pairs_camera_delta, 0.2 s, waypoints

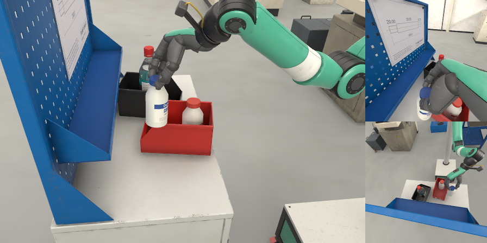R -63 -112 777, -51 78 37, -26 -55 79, 31, tips 21 31 153, 30 83 155, 5 83 154. Camera 631, 2 -82 -57

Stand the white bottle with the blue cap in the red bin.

position x=+9 y=-31 z=+36 rotation rx=+0.2 ry=+2.0 rz=+1.1 grip=-14 thumb thumb_x=+3 thumb_y=+25 thumb_z=-7 index index_x=-1 index_y=-16 index_z=-5 middle middle_x=+1 middle_y=-8 middle_z=-3
